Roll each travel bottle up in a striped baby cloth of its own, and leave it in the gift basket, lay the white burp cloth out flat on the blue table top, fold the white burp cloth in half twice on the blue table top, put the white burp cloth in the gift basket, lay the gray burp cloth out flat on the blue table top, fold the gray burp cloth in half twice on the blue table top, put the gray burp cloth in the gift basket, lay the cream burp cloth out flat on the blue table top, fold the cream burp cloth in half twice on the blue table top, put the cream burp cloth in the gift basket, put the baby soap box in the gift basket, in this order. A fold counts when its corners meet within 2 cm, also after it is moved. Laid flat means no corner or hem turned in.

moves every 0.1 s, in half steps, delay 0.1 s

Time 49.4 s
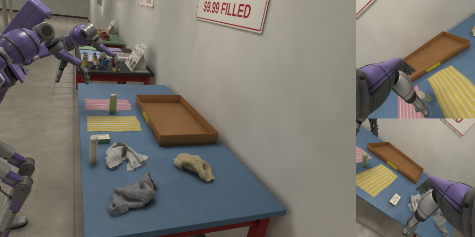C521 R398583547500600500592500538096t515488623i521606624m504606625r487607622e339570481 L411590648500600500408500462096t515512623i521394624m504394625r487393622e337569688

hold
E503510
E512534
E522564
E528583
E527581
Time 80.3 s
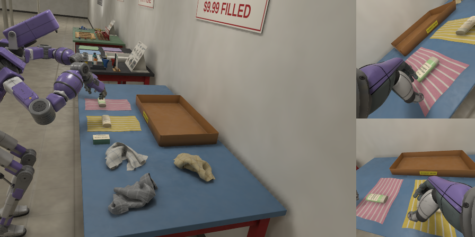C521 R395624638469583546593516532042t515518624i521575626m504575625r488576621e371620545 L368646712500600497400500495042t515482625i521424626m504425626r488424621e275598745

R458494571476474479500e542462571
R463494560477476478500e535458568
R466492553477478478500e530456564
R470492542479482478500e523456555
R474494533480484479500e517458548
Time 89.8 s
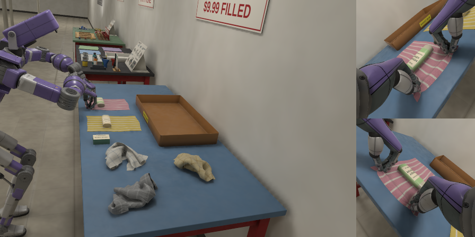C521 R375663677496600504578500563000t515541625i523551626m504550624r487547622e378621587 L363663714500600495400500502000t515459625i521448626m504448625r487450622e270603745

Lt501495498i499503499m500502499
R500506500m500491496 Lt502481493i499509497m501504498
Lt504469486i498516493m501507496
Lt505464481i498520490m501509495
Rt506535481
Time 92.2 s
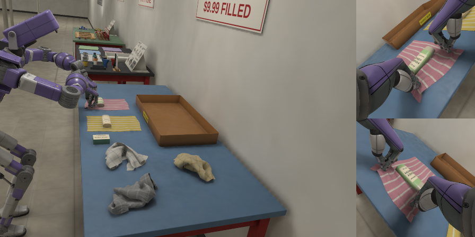C521 R377659678490600499577508563000t512550622i521544623m505552626r487547622e379618589 L365659714492600495400492502000t513452623i521449626m504449625r487453622e275602745

R507482503493500506500 L508484501501498509500
R506486502496500505500 L506486500499500508500
R506490502498500504500t504508497i499498499m499494497r500504500 L504488500500500506500
R504492502 L504492502
R502496501497500501500t503506498i499498499m499495498 L502496501
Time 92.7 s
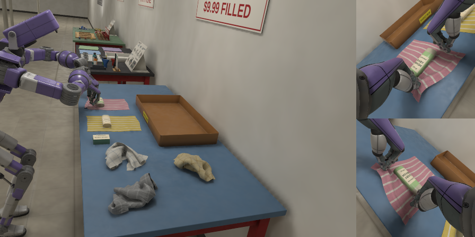C521 R379656679486599496577514562000t512550622i521546624m504553626r487550622e379616591 L366656714486599495401486501000t513452623i521449626m504449625r487453622e279601745

Rt503509496i500495498m500494497
Rt502503498i501499500m500496498
Rt502497500i501503501m500498499
Rt501494501i501504501m500499500
Rt501496501
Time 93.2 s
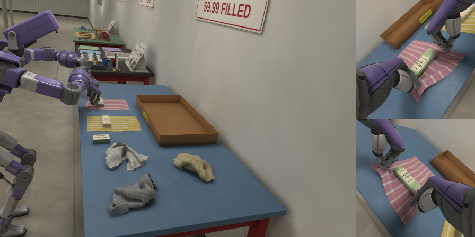C521 R379656679486599495577514562000t512548621i522547624m503553626r487551622e379615591 L366656714486599495401486501000t513452623i521449626m504449625r487453622e279601745

Rt501498500i502503501
R498500499503500499500t500497501i501504502r500501500
R498500499503502497500t500494501i501506502m500501499r500502500
R496502498503504493500t500486502i502512503m499508501r500508500
R494502500504506491500t500489502i502510503m499503501r500503500
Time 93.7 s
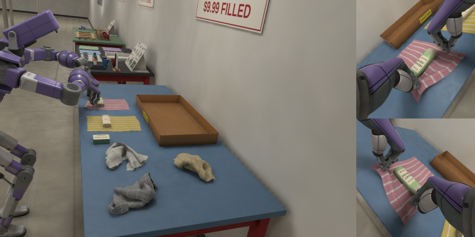C521 R379656678488599497578511562000t512544622i524552626m503555626r487554622e379616591 L366656714486599495401486501000t513452623i521449626m504449625r487453622e279601745

R492504499506506491500t500489501i501508501m500506500r500506500
R492506499506508490500t501495501m501502499r500503500
R492508499506508491500t501494501i499506499m501506499r500507500
R490510498505506493500t501497501m501503500r500504500
R492514499502502494500t501495500i498505499m501505499r500506500
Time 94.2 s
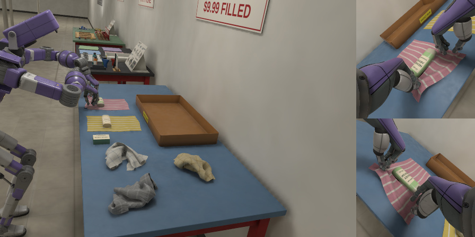C521 R377657678496600502582502557016t513532624i524562626m503563626r487562622e378618590 L366656714486599495401486501000t513452623i521449626m504449625r487453622e279601745

R494516498502502496500t501498500m500502499r500502500e500500500
R496518498t501495500i498505499m500505499r500505500e499504497
R496522498t501498501i499502500m500502500r500502500e497510497
R496520498t501494501i499505500m501506500r500506500
R498516499t501492501i499507500m500507500r500508500
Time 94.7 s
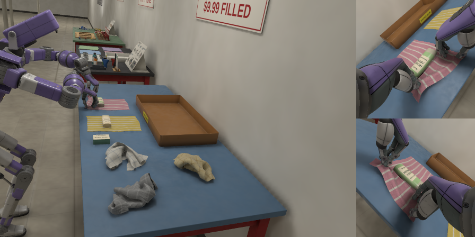C521 R376662678498600503583500556027t514526624i522568626m504568625r487568622e378620590 L366656714486599495401486501000t513452623i521449626m504449625r487453622e279601745

Rm500506500
Rm500504500
R500506500t500495500
Rm500502501
Rt500495500m500502501
hold
R498506499t501496500m500503501
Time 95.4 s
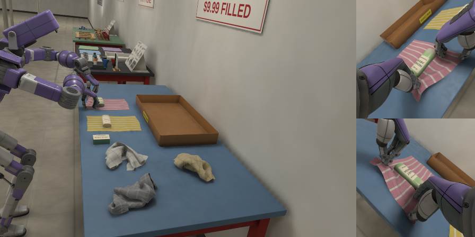C521 R376663678498600503583500556040t515518624i521574625m504573625r487575622e378620590 L366656714486599495401486501000t513452623i521449626m504449625r487453622e279601745

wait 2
Rm500503501
R498508499i501501500
Rt500499501m500504501
hold
R500506500t500501500i500499500m500501501r500497500
Rt500507499i499495499m500498500r500493500
Rt501511498i499493499m500497500
Rt501509499m500497500
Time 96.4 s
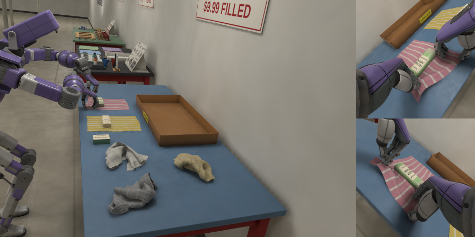C521 R376663678498600503583500556029t516526623i521569624m504572624r487569622e378621590 L366656714486599495401486501000t513452623i521449626m504449625r487453622e279601745

Rt500503500i500498500r500497500
R498506499t500506499i500495500m500496500r500497500
Rt501518495i500489498m500492499r500497500
Rt503528489i500483495m500489498r500497500
R498506499t503524490i500485495m500490498r500496500
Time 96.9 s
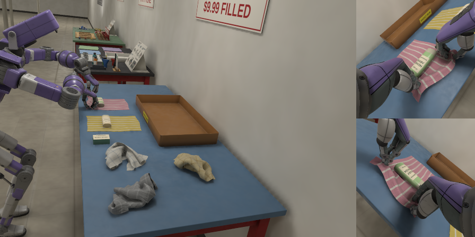C521 R376664678498600503583500556000t517545618i521558623m504562623r487564622e377621590 L366656714486599495401486501000t513452623i521449626m504449625r487453622e279601745

R498506499t502515493i499488496m500492498r500495500
Rt502514494i499487496m500494499r500495500
R500506500t502515493i499485495m500494499r500496500
Rt502517492i499484494r500496500
Rt502518491i499483493m501494498r500496500
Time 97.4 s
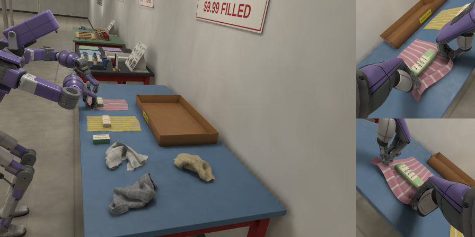C521 R375663678498600503583500556000t517546619i520558624m504557623r487558622e377621590 L366655714486599495401486501000t513452623i521449626m504449625r487453622e279601745

Rt502519491m501494498
Ri500482493
Rm500494498
Ri500481493r500499500
R501506498t503520490m500493497r500498500
Ri500481492
Rt503521489i501480492m501493497
Rr500499500
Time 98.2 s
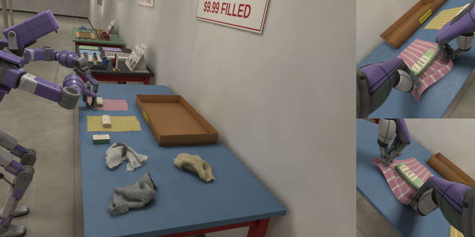C521 R375663678498600503583500556000t515545620i518558625m504555624r487553622e377621590 L366656714486599495401486501000t513452623i521449626m504449625r487453622e279601745

hold
Rt502521489i493484493m500493497r500499500
Rr500499500
R501506498
Rt504521490i497482492m500492497r500499500
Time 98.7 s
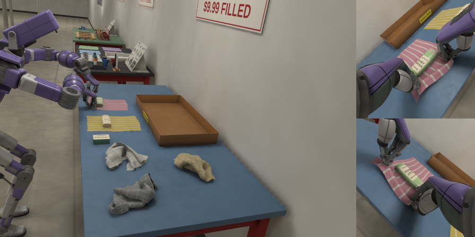C521 R375663678498600503583500556000t514547619i522556625m504555624r487552622e377621590 L366655714486599495401486501000t513452623i521449626m504449625r487453622e279601745

R503506497497500501500i498481492
R505502498t505521489i499480491r500499500
R507498499497500503500i500479491m502491496r500499500
R508492501495498507500m502490496r500499500
R508486501495498507500t505522488r500499500
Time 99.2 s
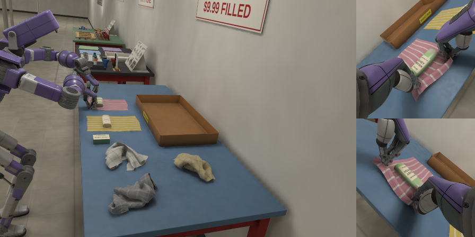C521 R376662678496600501582503557000t514548620i523556626m503555625r487550622e378620590 L366656714486599495401486501000t513452623i521449626m504449625r487453622e279601745

R509482504495498507500
R510480502493498506500i497479490r500499500
R510480502493496508500m501489495
R510482502494496509500
R508484501495498507500
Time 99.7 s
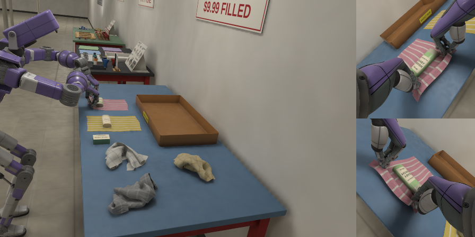C521 R378658678489599496580511559000t513548620i521556626m503555625r487549622e379616592 L366656714486599495401486501000t513452623i521449626m504449625r487453622e279601745

R506488502
R506490502498500504500
hold
hold
hold
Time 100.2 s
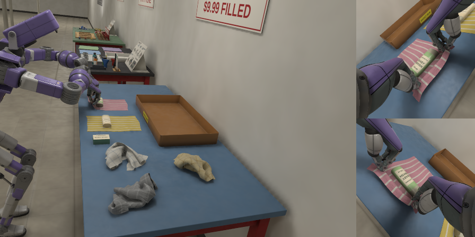C521 R379655679486599494580515559000t513548620i521556626m503555625r487549622e379615592 L366656714486599495401486501000t513452623i521449626m504449625r487453622e279601745

R498500499
R496500498 L496500498 B502500500
R493500497 L493500497 B504500500
R490502494 L489502495 B506500500
R483502493 L485502494 B509500500
R480500492 L480500492 B511500500
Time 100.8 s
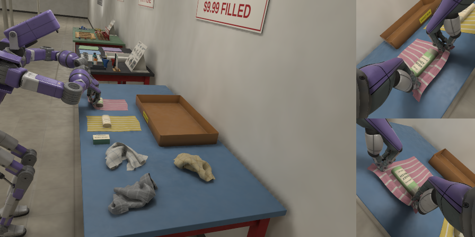C521 R379656678486599494580514558000t513548620i521556626m503555625r487549622e381615593 L366656714486599495401486501000t513452623i521449626m504449625r487453622e279601746

R478500491 L477500493 B512500500
R476500490 L474500489499500502500 B514500500
R472500489e502496496 L472500489 B515500500
R472500489 L472500489 B516500500
R472500489 L472500489 B516500500
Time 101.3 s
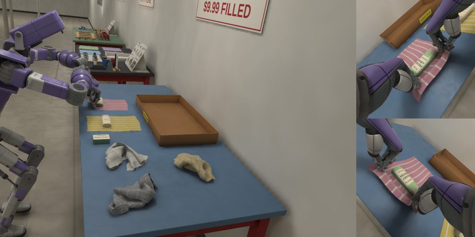C521 R379656679487599494580514559000t513548620i521556626m503555625r487549622e388616595 L366656714486599495401486501000t513452623i521449626m504449625r487453622e281601749

R469500487 L470500488 B516500500
R472500489 L470502488 B515500500
R473500487 L470500488 B515500500
R474500489 L474500489 B514500500
R476500490 L478500491 B513500500
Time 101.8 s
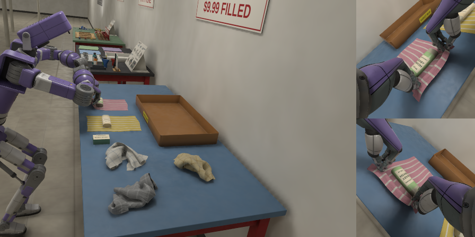C521 R379655679486599494580514559000t513548620i521556626m503555625r487549622e395617597 L366656714486599495401486501000t513452623i521449626m504449625r487453622e282600752

R480500492 L481500492 B511500500
R481500492498498499500 L483498493 B509500500
R487500495 L487500495 B507500500
R491500496 L490500498 B505500500
L494500498
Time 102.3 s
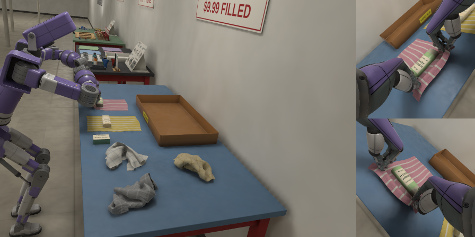C521 R379655679487599493579514559000t513548620i521556626m503555625r487549622e399618600 L367656714486599495401486501000t513452623i521449626m504449625r487453622e283599754

hold
L498500499
hold
hold
hold
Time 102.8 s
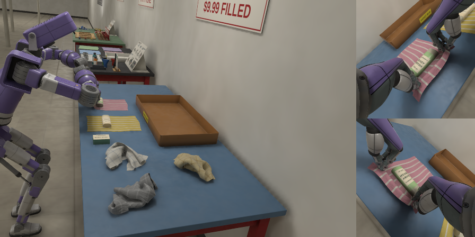C521 R379656679487599493579515559000t513548620i521556626m503555625r487549622e399618600 L366656714486599495401486501000t513452623i521449626m504449625r487453622e283599754

R502498501499502502500 L502498501499498502500
R504496502500502506500 L504494502498496506500
R506492502500504511500 L507492503496496509500
R507492503498506514500 L511490505493494512500
R509490504498508516500 L513488505492492514500
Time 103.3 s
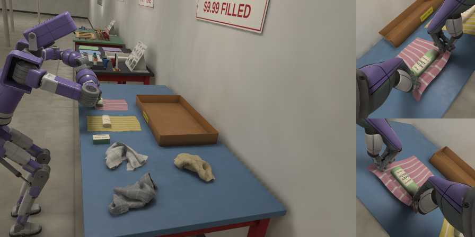C521 R380654679478597493580522556000t513548620i521556626m503555625r487549622e399618599 L368654715479597490402478498000t513452623i521449626m504449625r487453622e286599754

R511490505499508519500 L514486508491490516500
R514490503498508521500 L515488506492490519500
R516492504498508521500 L515490506492490519500
R516494504496508520500 L517494507492490519500
R515496506496508520500i499478490 L517496507492490519500
